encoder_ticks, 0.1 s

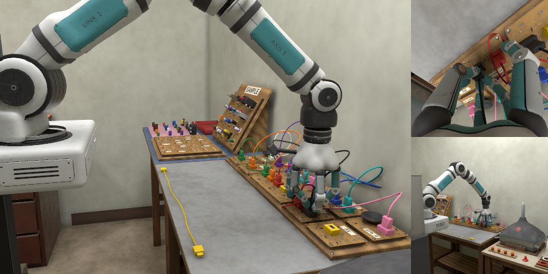R joints 8 45 88 2 47 -9, 658 -81 55, 1 2 -100, 100 -2 1, 6, tips 0 -11 145, 68 -19 150, 5 10 141, -6 9 141, -28 -6 141. Torso joints 622. Base. Camera 237 -723 373, 24 95 -22, 97 -25 0
2142,2558,3047,2070,2581,1951,6,0,-11,145,68,-19,150,5,10,141,-6,9,141,-28,-6,141,622,0,0,2048

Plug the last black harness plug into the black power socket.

2143,2563,3046,2070,2578,1950,29,0,22,116,68,-19,150,-14,-19,108,14,-18,109,-28,-7,141,622,0,0,2048
